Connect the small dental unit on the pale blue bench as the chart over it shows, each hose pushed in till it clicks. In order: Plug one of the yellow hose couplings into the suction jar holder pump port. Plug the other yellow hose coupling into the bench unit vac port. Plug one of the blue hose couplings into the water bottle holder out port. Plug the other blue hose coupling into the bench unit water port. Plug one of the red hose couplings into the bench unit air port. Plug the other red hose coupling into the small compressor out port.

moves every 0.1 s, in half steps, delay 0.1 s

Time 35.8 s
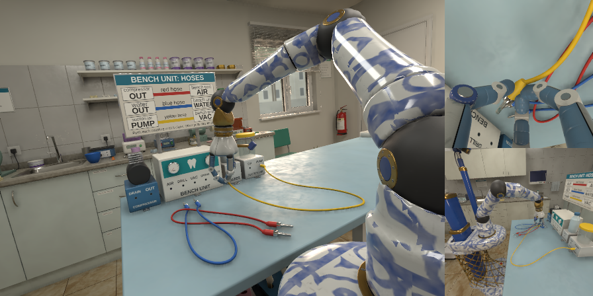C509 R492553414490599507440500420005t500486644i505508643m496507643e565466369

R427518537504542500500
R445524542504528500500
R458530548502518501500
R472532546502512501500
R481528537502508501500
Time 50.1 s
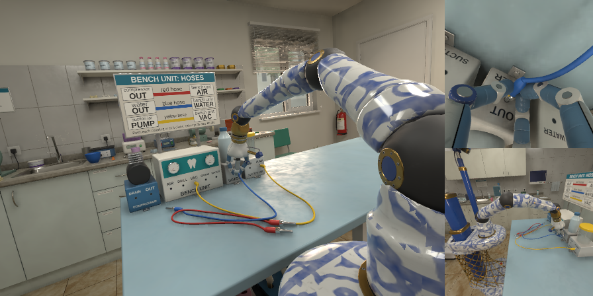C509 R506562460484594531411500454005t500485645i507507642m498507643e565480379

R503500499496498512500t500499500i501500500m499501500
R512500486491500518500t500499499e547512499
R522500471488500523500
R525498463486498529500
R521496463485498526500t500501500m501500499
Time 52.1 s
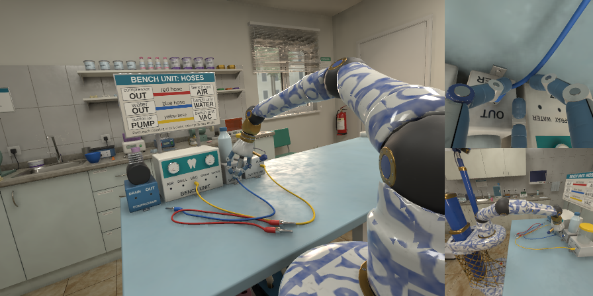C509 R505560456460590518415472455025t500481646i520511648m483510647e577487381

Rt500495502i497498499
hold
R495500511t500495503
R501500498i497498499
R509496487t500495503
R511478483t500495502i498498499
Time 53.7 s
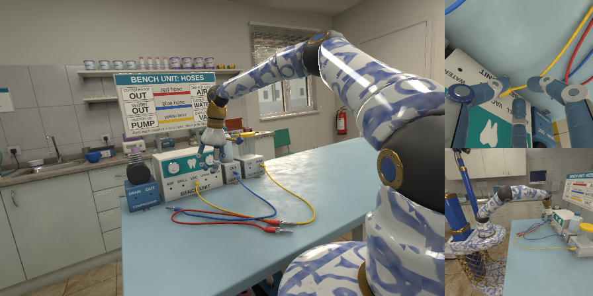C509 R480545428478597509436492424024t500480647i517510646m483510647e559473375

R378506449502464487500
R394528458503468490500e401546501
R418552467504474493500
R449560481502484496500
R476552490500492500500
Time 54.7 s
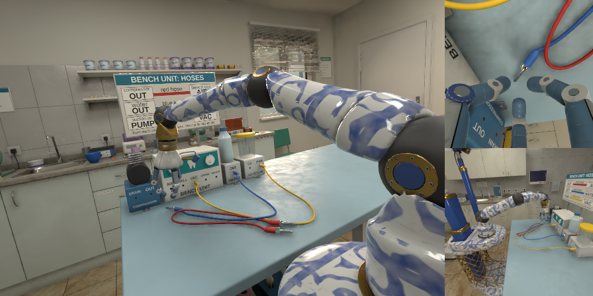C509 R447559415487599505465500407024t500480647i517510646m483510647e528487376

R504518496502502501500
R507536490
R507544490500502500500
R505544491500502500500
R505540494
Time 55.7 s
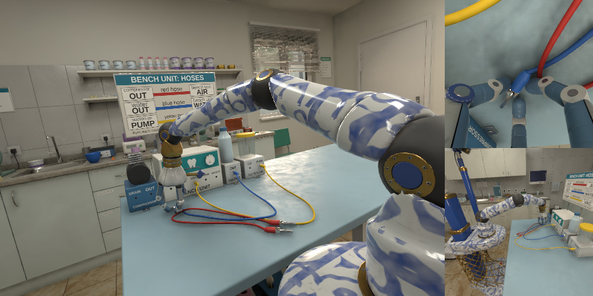C509 R450572412487599506463500407021t500480647i514509645m483510647e531488378

R516506495t500505500i500498502m504497500e517498506
R512506495t500499500i500498502e512500504
Rt500498500i504500502m502499500
R505508498t500516492i486490490m519489488
R504508500t500531482i471481474m534480471
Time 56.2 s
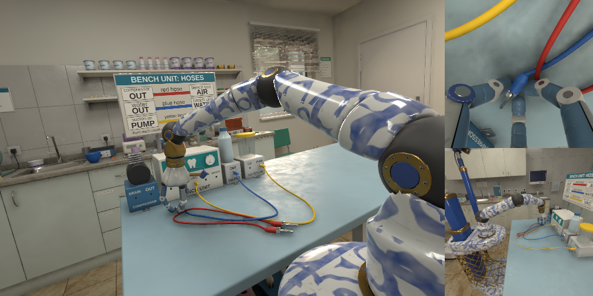C509 R453572410487599506463501407016t500481646i510508645m486508647e534487379

Rt500539471i463476458m540476455
R503508499t500537472i468477463m534477461
R501508498i468477464
R501508498t500535474
R501506498
R501494498
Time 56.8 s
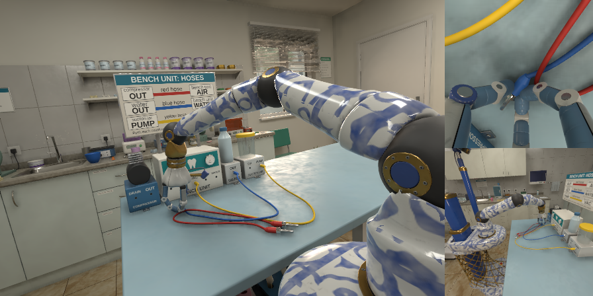C509 R453572411487599506463501407005t500486644i504508642m495507643e534487379

R501480498
R501460498t500533476i470477467m531477465
R500448500t500529482i474480475m527480473
R498454499t500526484i478482479m524482477
R498466499
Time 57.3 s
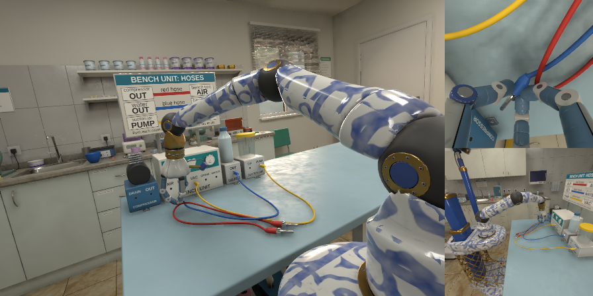C509 R453565410487599506463500407006t500486644i505508642m495508643e535484377

R500482500
hold
hold
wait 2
R509480505500504500500
R523462512500510500500
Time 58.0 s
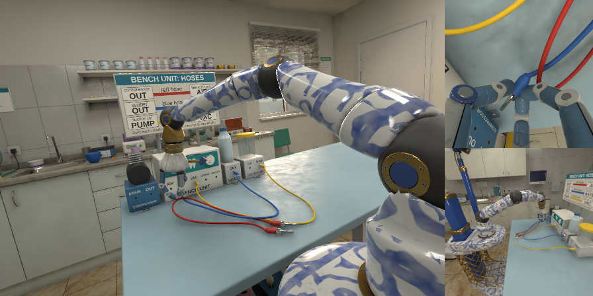C509 R453561410487599506463500407006t500486645i505508642m495508643e535482376

R548454524500518500500
R572460539500528500500e551470497
R588478547500538500500e561476499
R596498549498542499500
R599508552498542499500t500528482i475480476m526480475
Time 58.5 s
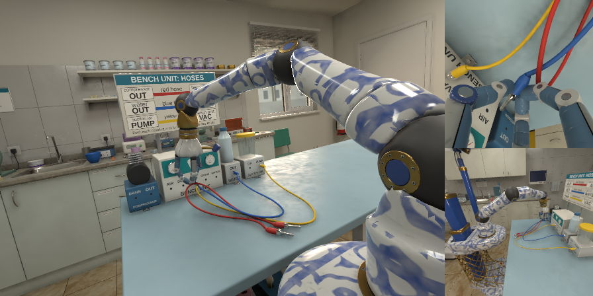C509 R468551418488599509444500417006t500486645i505508642m495508643e546475375

R596510553500542500500t500531479i472479471m529479470
R587514553501542498500
R570516556501540498500t500526484i477481479m524481477
R537526559498528499500
R504532558498514499500
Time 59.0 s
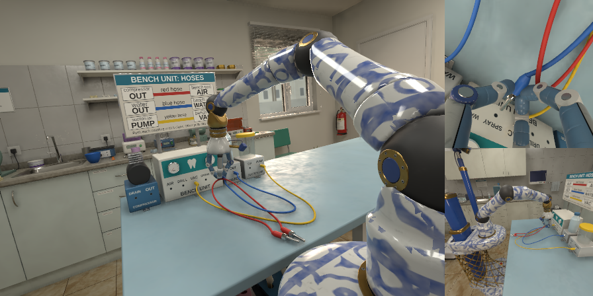C509 R492555433492599512417500445006t500486645i505508642m495508643e557472375

R485534548501506498500t500528482i475480476m526480475
R482526536503504499500t500531479i472479471m529479470
R490514520t500534475i469477465m532477464
R495506506i470477466
R497500501t500529481i474480474m527480472
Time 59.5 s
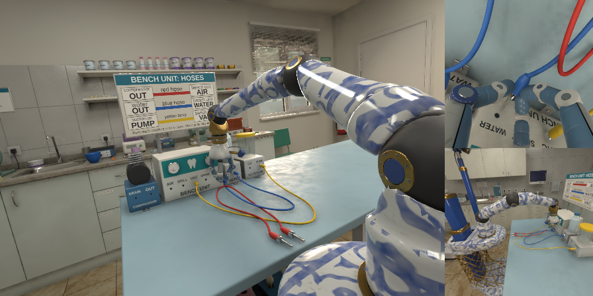C509 R491562444494599512412500452006t500486645i505508642m495508643e551482380

Rt500526484i477481478m524481477e505504503
hold
hold
hold
hold
R495502509507500504500
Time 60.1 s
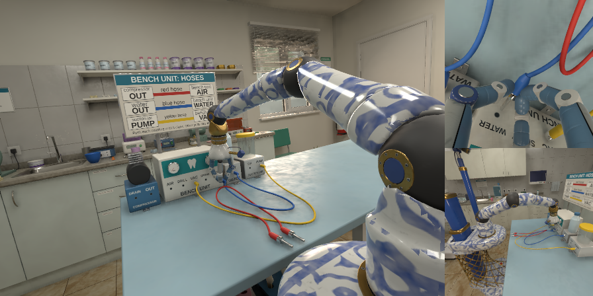C509 R490562445494599512413500451006t500486645i505508642m495508643e551483381

R492504516513500509500
R493502514517500511500
R496498512523500512500t500528482i475480476m526480475
R496496507529500514500t500531478i472479470m529479469
R496496507532500516500t500528482i475480476m526480474
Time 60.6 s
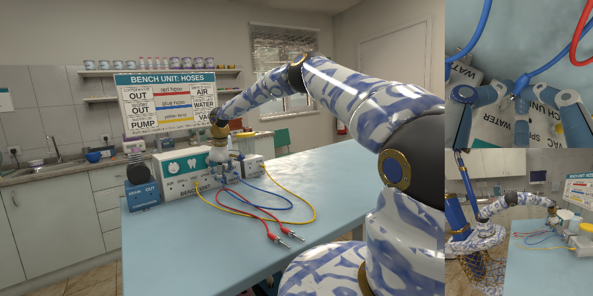C509 R489563448487596525413501451006t500486645i505508642m495508643e555480379

R495494511533500519500t500531479i472479471m528478469
R494494512529500517500t500534475i469477465m531476463
R493492514520500510500t500535473i468476463m532476461
R489494521
R490498520t500534474
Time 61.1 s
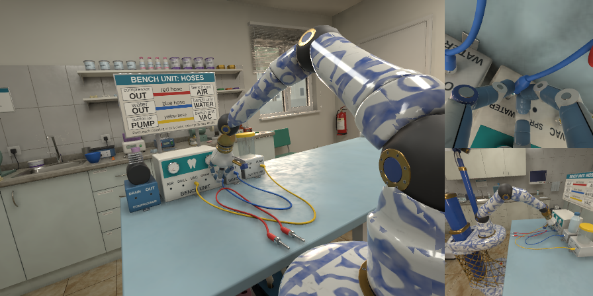C509 R488562450475585547412501452006t500487644i506508642m497509643e557470373

Rt500532476
Rt500529479i467476462
Rt500529478
Rt500529479m532477462
R498506504t500521486i474481475m525481474
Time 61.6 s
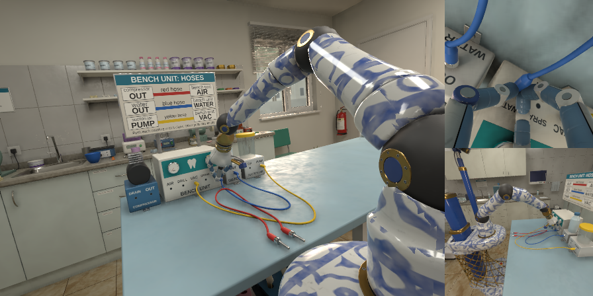C509 R487561451475584548412501452003t500491642i506509643m496508643e557470373

R499506502499500502500t500504498i493492494m506493494
R501506503496500504500t500491504i509501503m490502503
R503506499489500508500t500489505i511502504m488504504
R512506486480500512500t500488506m488503504
R522502471475500519500t500491504i509500503m489502503
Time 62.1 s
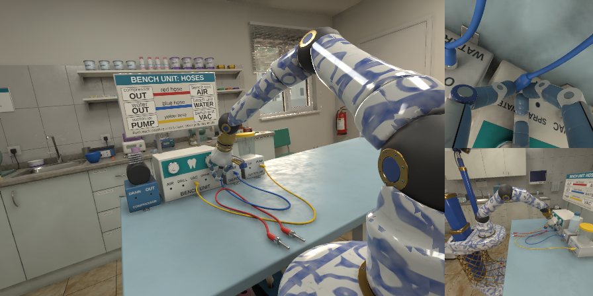C509 R487561451472584546413497452013t500484645i510510645m491509645e559471374

R526496457471500521500t500498501i504500501m495500501
R523496455471500521500t500502499i501500500m499500500
R504498466482498513500e545522505
R488500480493498505500t500502499
R484500492
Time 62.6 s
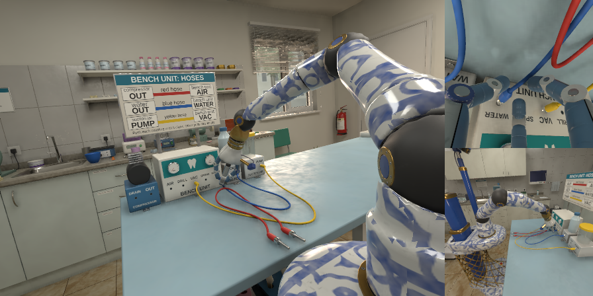C509 R491560442459586529414474455026t500479647i517510647m482511647e575475375

R491500500
R495500509
R493500514
R491500518
R491500518
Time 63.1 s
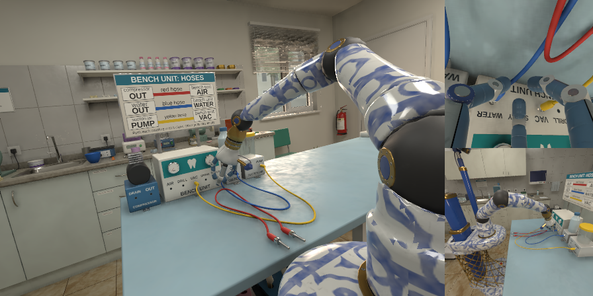C509 R488560442457586527415472455024t500480647i517510647m482511647e573477376

R489500517
R488498523
R486498527t500498501
R484500528
R489502517t500497501
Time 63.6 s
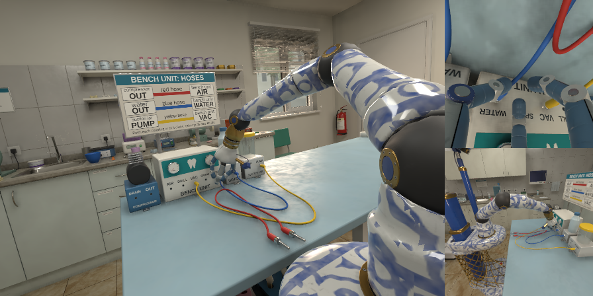C509 R487560445458587527415472456023t500482646i517510647m482511647e571480378

R492498512
Rt500497502
Rt500497502
R495500511t500497502
R500500500
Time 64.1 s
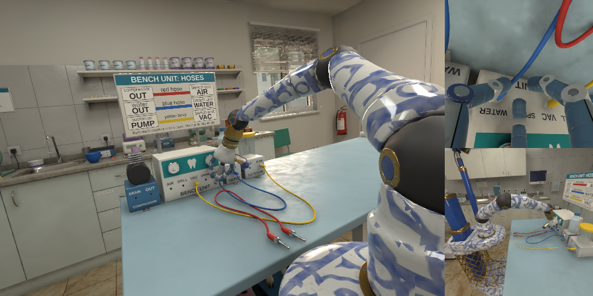C509 R486560446458587526414472456024t500481646i517510647m482511647e570480379

R506496488t500496502
R509480482
R511460479499502497500
R520444461494518490500t500501500
R527440438492536485500t500502499
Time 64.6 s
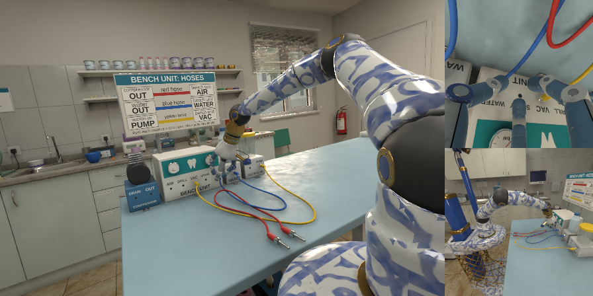C509 R488555442460587527413473458026t500477648i517510647m482511647e572475375

R530452428490550484500
R529470429490560488500t500502499
R526486435490564493500e457440434
R523492437491566495500e459454443
R522496439491566495500e460464451
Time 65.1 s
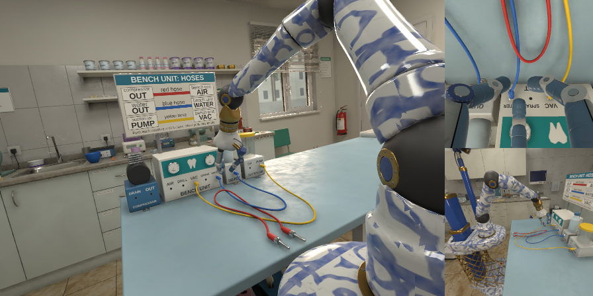C509 R496546424484593534402480507025t500480647i517510647m482511647e563453356

R520498438491566495500
R520500438492566498500
R522500439492566498500
R522498439493566496500
R521498441493566496500
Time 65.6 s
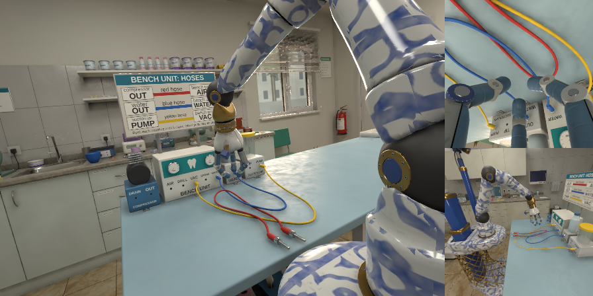C509 R502546409503595531421484559024t500480647i517510647m482511647e554445344

R521500441492566498500
R522502439491566500500
R522500439492566503500
R522500439494566504500
R522500439495566506500
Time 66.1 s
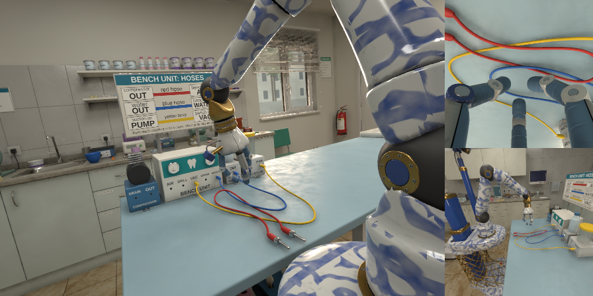C509 R508546393518597517469489595024t500480647i517510647m482511647e550443337

R523500440495566506500
R523500442495566506500
R523500442495566506500
R523500442496566507500
R523502442495564509500
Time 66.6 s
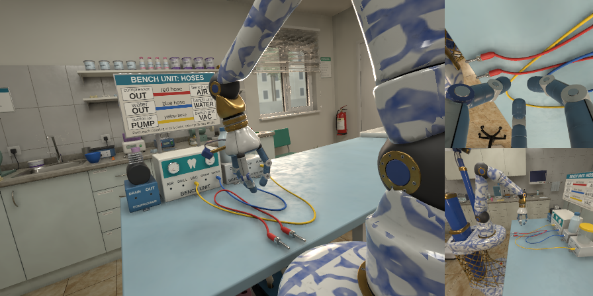C509 R514546376518598501530493595024t500480647i517510647m482511647e551439327

R522506448494564508500
R519512454495564506500
R518532455496556504500
R518552455498546504500
R514556469499534502500
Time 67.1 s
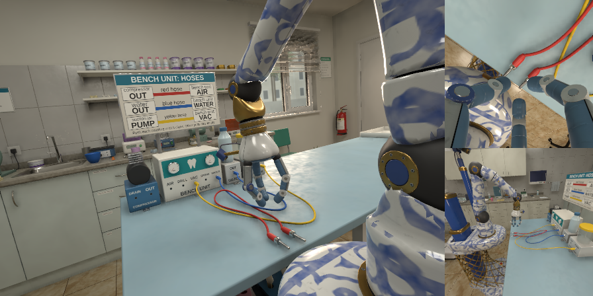C509 R520551361508599489580500559024t500480647i517510647m482511647e553437317

R507548481500524500500
R504528493500512500500
hold
hold
hold
